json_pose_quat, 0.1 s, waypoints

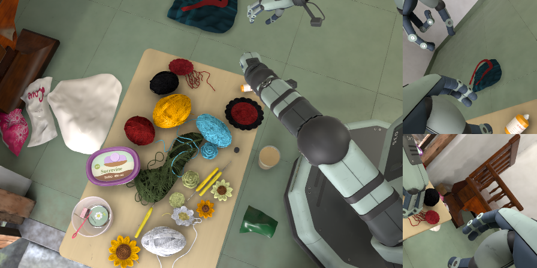R 523 -300 498, 28 11 -95, 90 32 30, 37, tips 13 15 104, 20 64 105, 5 64 105, -9 34 56. L 501 -176 418, 6 -9 -99, -50 86 -11, 38, tips 13 -14 104, 20 -64 105, 5 -64 105, -9 -34 56. Camera 456 366 1424, 11 -29 -95, -94 -35 0
{"right": {"position": [0.523, -0.300, 0.498], "rotation": [0.085, 0.567, 0.809, 0.126], "gripper": 0.037, "thumb": [0.013, 0.015, 0.104], "index": [0.020, 0.064, 0.105], "middle": [0.005, 0.064, 0.105], "ring": [-0.009, 0.034, 0.056]}, "left": {"position": [0.501, -0.176, 0.418], "rotation": [0.018, -0.260, 0.964, -0.050], "gripper": 0.038, "thumb": [0.013, -0.014, 0.104], "index": [0.020, -0.064, 0.105], "middle": [0.005, -0.064, 0.105], "ring": [-0.009, -0.034, 0.056]}}

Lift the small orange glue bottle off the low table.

{"right": {"position": [0.523, -0.300, 0.469], "rotation": [0.086, 0.568, 0.808, 0.128], "ring": [-0.009, 0.033, 0.055]}, "left": {"position": [0.502, -0.176, 0.389], "rotation": [0.018, -0.263, 0.963, -0.054], "middle": [0.005, -0.065, 0.105], "ring": [-0.008, -0.033, 0.056]}}
